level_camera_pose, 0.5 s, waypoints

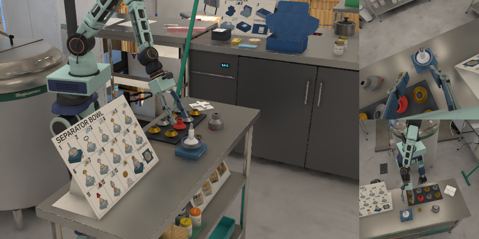R -9 730 1643, 44 83 -34, -60 -1 -80, 67. Base. Camera 864, 0 41 91, 100 0 0
R498682661544583466440499420067 B500500500

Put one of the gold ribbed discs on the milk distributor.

R489696675543585469444499417073
